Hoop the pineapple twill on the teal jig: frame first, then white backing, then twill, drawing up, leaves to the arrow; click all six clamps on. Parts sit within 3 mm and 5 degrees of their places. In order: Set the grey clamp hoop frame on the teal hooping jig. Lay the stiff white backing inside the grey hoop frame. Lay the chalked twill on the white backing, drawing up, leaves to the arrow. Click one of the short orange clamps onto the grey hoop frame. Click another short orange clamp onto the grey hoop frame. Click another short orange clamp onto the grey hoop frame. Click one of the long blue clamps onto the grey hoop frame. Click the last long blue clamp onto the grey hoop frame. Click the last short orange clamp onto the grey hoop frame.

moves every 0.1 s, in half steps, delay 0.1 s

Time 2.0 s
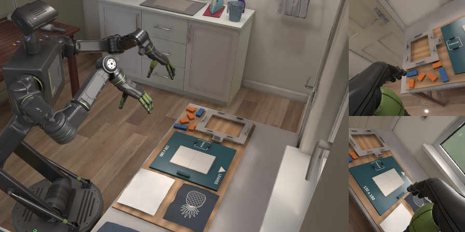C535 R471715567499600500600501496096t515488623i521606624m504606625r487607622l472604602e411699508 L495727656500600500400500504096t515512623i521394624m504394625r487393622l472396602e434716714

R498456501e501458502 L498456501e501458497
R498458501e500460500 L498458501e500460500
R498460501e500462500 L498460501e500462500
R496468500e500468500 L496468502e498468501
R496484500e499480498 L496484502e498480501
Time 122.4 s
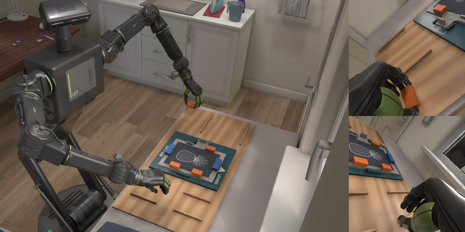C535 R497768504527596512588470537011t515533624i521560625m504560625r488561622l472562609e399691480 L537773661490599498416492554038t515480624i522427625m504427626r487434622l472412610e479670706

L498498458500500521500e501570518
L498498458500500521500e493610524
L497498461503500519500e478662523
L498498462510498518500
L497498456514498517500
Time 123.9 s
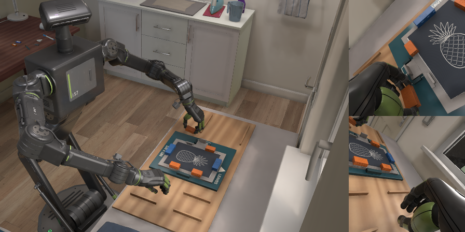C535 R497768504527596512588470537011t515533624i521560625m504560625r488561622l472562609e399691480 L534773607487599511410483541038t515480624i522427625m504427626r487434622l472412610e488735681

L495518453486500483500
L496526480
L498520496
L499506503
hold
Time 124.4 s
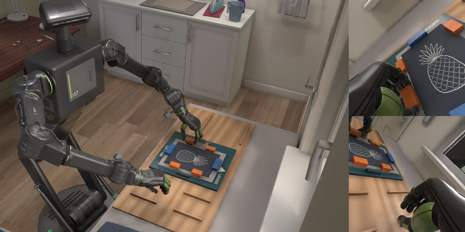C535 R497768504527596512588470537011t515533624i521560625m504560625r488561622l472562609e399691480 L533778595501600500409501542038t515480624i522427625m504427626r487434622l472412610e484742677

hold
hold
L497500504498504501500
L497502504496506502500
L497504504496504502500
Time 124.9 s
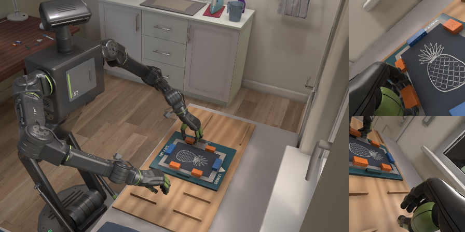C535 R497768504527596512588470537011t515533624i521560625m504560625r488561622l472562609e399691480 L533778595500600499410501544038t515480624i522427625m504427626r487434622l472412610e484741678

L497506504498502501500
L498508501
L497508499
L496510500
L496510502
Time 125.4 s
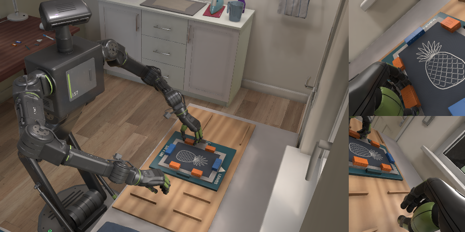C535 R497768504527596512588470537011t515533624i521560625m504560625r488561622l472562609e399691480 L533781596499600498411501545038t515480624i522427625m504427626r487434622l472412610e483742679

L496508502
L495510503
L494514506
L494518506
L494522506
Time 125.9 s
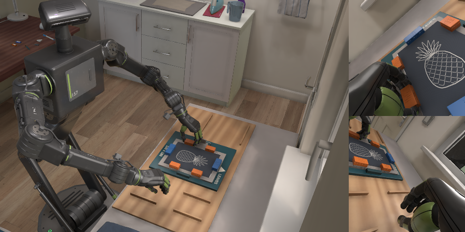C535 R497768504527595512588470537011t515533624i521560625m504560625r488561622l472562609e399691480 L533782596501600497411502545038t516480624i522427625m504427626r487434622l472412610e482742680

L492526507
L490530507
L490534507
L491538509
L490542510
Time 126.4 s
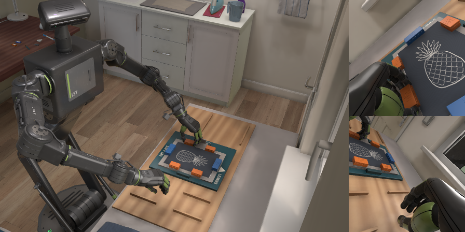C535 R496767504527595512588470537011t515533624i521560625m504560625r488561622l472562609e399691480 L533782596502600496411503545038t516480624i522427625m504427625r487434622l472412610e482742680

L488546511503500505500
L488548511
L503500501501500502500
hold
hold
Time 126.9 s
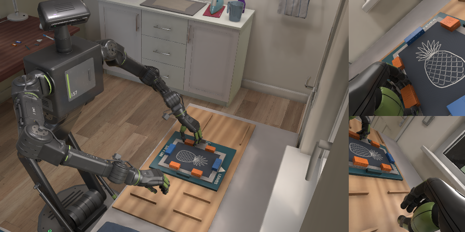C535 R497768504527595512588470537011t515533624i521560625m504560625r488561622l472562609e399691480 L533782596502600497411504545038t516480624i522427625m504427626r487434622l472412610e482742680

Lt503466490i499518496m501510497
hold
hold
L499504503t501483496i499509498m500506498
L499502503t500501500i500501500m500501500l500500501
L499500503t500502500i500498500m500498500r500498500l500498499
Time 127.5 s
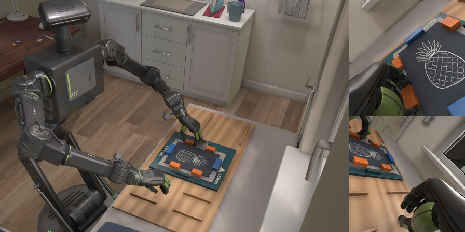C535 R497768504527596512588470537011t515533624i521560625m504560625r488561622l472562609e399691480 L533782596502600496411504545039t516481624i521427626m504427625r487434622l472412610e482742680

L499496503t500504500i500496500m500496500r500495500l500496499
L497482504499504498500t500509500i500490500m500489500r500488500l500492497
L499466498496510497500t500521500i500479500m500480500r500472500l500488495
L505466479495526496500t500527499i500473499m500472500r500467500l500488494
L511476458494542494500i500480498r500475500
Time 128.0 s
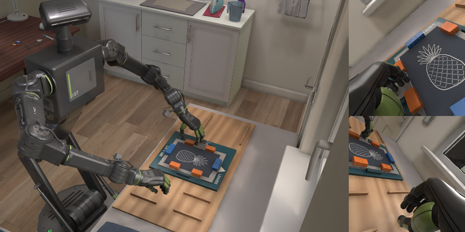C535 R497768504527596512588470537011t515533624i521560625m504560625r488561622l472562609e399691480 L533778595503600495414505550074t516498625i522409626m504410626r487412623l472401605e482741681

L517488439494552494500m500489499r500487499
L520496428492556493500t500502499
L523498424492558493500
L523498424492558493500
L519500430491554491500
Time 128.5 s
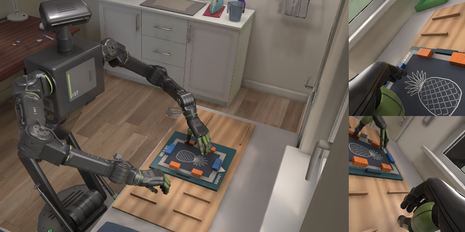C535 R497768504527596512588470537011t515533624i521560625m504560625r488561622l472562609e399691480 L539776576504599487450514586096t516512623i522395624m504394625r487393622l473398604e490737673

L514504442492548493500
L508508464494536494500
L503512485495524496500
L498510496496512497500
hold
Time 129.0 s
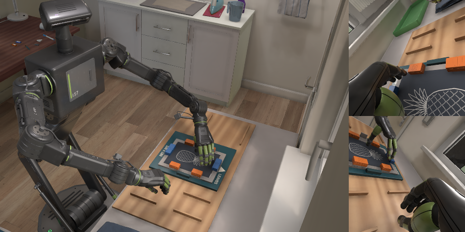C535 R497768504527596512588470537011t515533624i521560625m504560625r488561622l472562609e399691480 L543779565504598480483521596096t516513622i522395624m504394625r487393622l473398604e495736660

L498498501500500500500
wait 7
Ll499498499
hold
hold
hold
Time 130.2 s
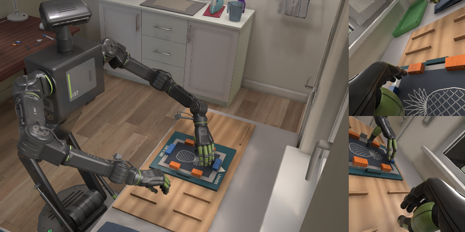C535 R497768504527596512588470537011t515533624i521560625m504560625r488561622l472562609e399691480 L543779565504598479483521596096t516513622i522395624m504394625r487393622l472396603e495737660

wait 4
L496502502504500500500
L496506502507500501500
L496508502505500502500
L498506501
L498502501
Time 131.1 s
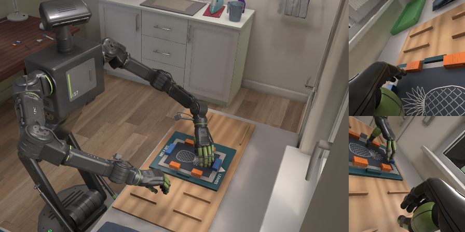C535 R497768504527596512588470537011t515533624i521560625m504560625r488561622l472562609e399691480 L542780565503598483483517597096t516513623i522395624m504394625r487393622l472396602e495736659

hold
Lt499499501
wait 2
L499500503
L500500504
hold
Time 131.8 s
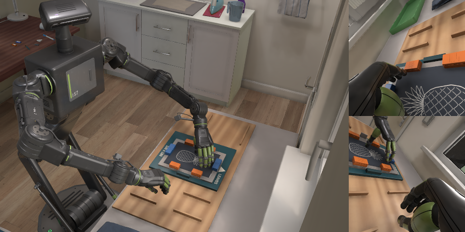C535 R497768504527596512588470537011t515533624i521560625m504560625r488561622l472562609e399691480 L542781565503599483483517597096t515512623i522395624m504394625r487393622l472396602e495736659

L500500504
hold
L499498503
L497496504t499500499
L498492501
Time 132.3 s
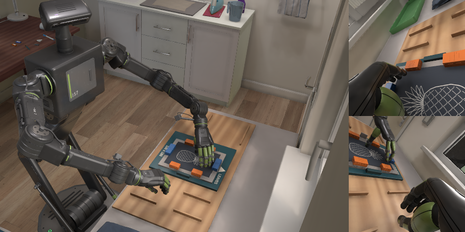C535 R497768504527596512588470537011t515533624i521560625m504560625r488561622l472562609e399691480 L543781566503599483483517597096t515512623i522395624m504394625r487393622l472396602e495736659

L498484501
L497480499t500501500
L498486501
hold
hold
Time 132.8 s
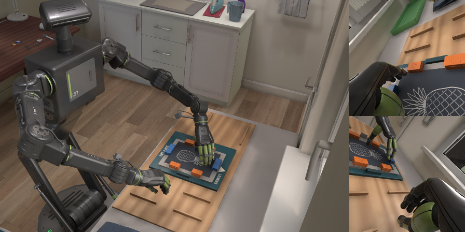C535 R497768504527596512588470537011t515533624i521560625m504560625r488561622l472562609e399691480 L543778566503599483483517597096t515512622i522395624m504394625r487393622l472396602e496735660

hold
hold
R498498501
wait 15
Rt500497500i500503500m500503500r500503500l500503500 L498480501
Rt500485500i500515500m500515500r500513500l500515500 L497460504
Rt500476500i500523500m500521500r500519500l500519501 L498440517
Ri500520500m500519500l500516500 L499432539
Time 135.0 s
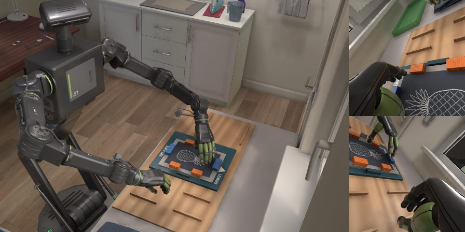C535 R497768504527596512588470537021t515529625i521565625m504565625r488565622l472568609e399691480 L543774566503598483483517597096t515512623i522395624m504394625r487393622l472396602e496734660

Rr500512500l501508500 L500446571
Rl501505500 L498470597
Rl500504500 L496480607
L497482608
L497484608
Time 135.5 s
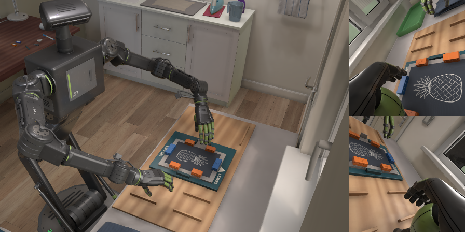C535 R497768504527596512588470537060t515509624i521584625m504584625r488584622l473586610e399691480 L542762587503598483483517597096t515512623i522395624m504394625r487393622l472396602e494727678

L498484606
L499484598e473450567
L497486588
L497488565
L496492543
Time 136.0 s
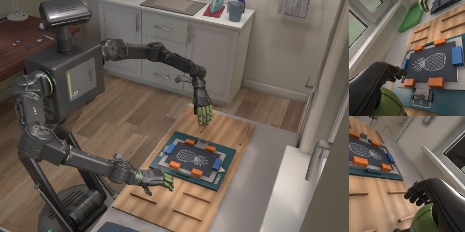C535 R497768504527596512588470537060t515509624i521584625m504584625r488585622l472587610e399691480 L542759615504598483483518597096t515512623i522395624m504394625r487393622l472396602e486715699

L497494520
L498496505
hold
hold
hold
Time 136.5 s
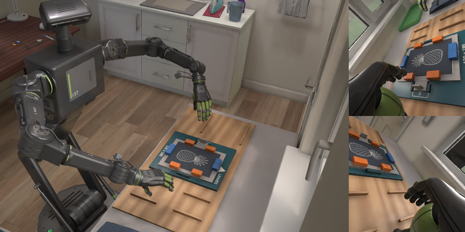C535 R497768504527596512588470537060t515509624i521584625m504584625r488585622l472587610e399691480 L542758620503598483483517597096t515512623i522395624m504394625r487393622l472396602e484711702

hold
hold
L496498500
hold
hold
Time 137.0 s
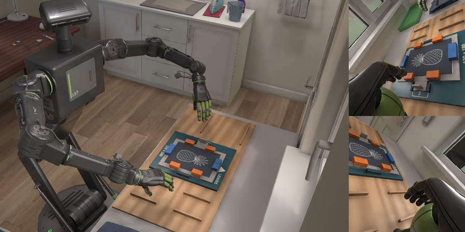C535 R497768504527596512588470537060t515509624i521584625m504584625r488585622l472587610e399691480 L542758620503599483483517597096t515512623i522395624m504394625r487393622l472396602e484711702

hold
L497498499
hold
hold
hold
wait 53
done
